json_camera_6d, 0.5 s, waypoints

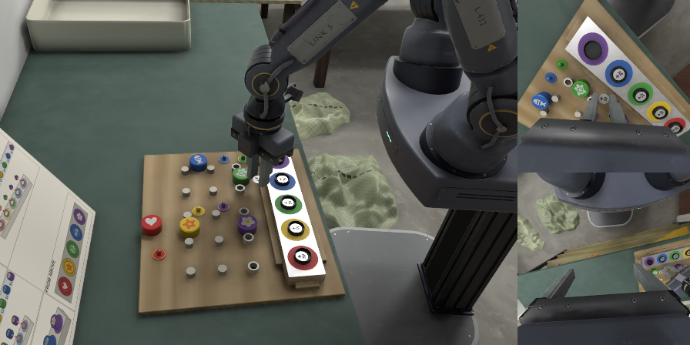R 167 -369 979, -7 74 67, -2 67 -74, 110. L -1 6 918, -7 74 67, 71 51 -48, 20. Base. Camera 679, 7 -74 -67
{"right": {"position": [0.167, -0.369, 0.979], "rotation": [0.997, 0.062, 0.034, -0.017, 0.673, -0.739], "gripper": 0.110}, "left": {"position": [-0.001, 0.006, 0.918], "rotation": [0.698, -0.446, 0.560, 0.713, 0.508, -0.483], "gripper": 0.020}, "base": [0.000, 0.000, 0.000]}

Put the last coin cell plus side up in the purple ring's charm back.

{"right": {"position": [0.167, -0.369, 0.979], "rotation": [0.997, 0.062, 0.034, -0.017, 0.673, -0.739], "gripper": 0.110}, "left": {"position": [0.031, -0.036, 0.965], "rotation": [0.012, -0.673, 0.740, 0.998, 0.060, 0.038], "gripper": 0.017}, "base": [0.000, 0.000, 0.000]}
